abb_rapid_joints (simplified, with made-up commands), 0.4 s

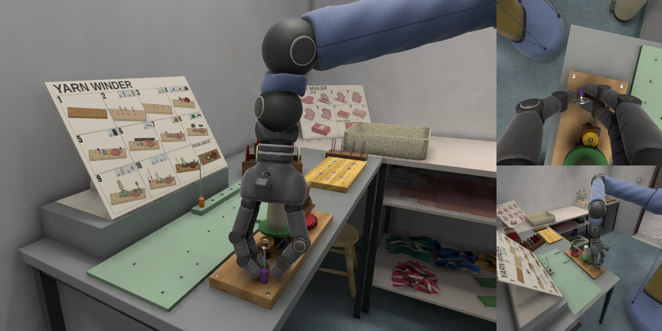R joints -13 104 6 130 -68 16 133, 481 -473 47, -3 23 -97, 100 4 -2, 10, tips 0 -18 176, 15 17 178, -15 12 176. Torso joints 569. Base. Camera 320 -13 373, 38 -88 -29, -92 -39 0
MoveAbsJ [-12.9,103.7,6.2,130.2,-67.8,16.3,132.8], v10, fine, tool0;
g_MoveTo 9.6;
Set_thumb [0.0,-17.5,176.3];
Set_index [15.2,17.5,178.0];
Set_middle [-15.2,11.7,176.2];
Set_torso [568.5];
Set_base [0.0,0.0,0.0];

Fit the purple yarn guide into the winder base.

MoveAbsJ [-8.1,99.1,5.6,130.9,-72.1,15.1,131.9], v50, fine, tool0;
g_MoveTo 12.4;
Set_thumb [0.0,-18.4,176.5];
Set_index [15.2,17.1,177.7];
Set_middle [-15.2,16.1,177.5];
Set_base [0.1,0.0,0.0];
